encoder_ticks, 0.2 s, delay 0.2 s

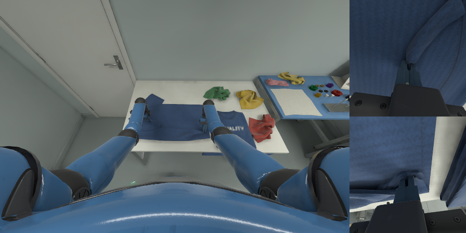R joints 3 36 38 -1 -98 -2, 520 -239 830, -42 0 -91, -1 -100 0, 4. L joints 2 34 45 0 -79 -93, 616 236 830, 0 0 -100, -100 1 0, 4. Torso joints 769. Base. Head 0 57. Camera 100 0 1681, 54 0 -84, 0 -100 0
2076,2453,2477,2036,930,2028,4,2073,2433,2558,2049,1152,992,4,769,0,0,2048,2048,2700

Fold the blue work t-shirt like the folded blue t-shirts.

2077,2455,2473,2038,933,2032,34,2073,2433,2559,2049,1152,992,34,769,0,0,2048,2050,2700
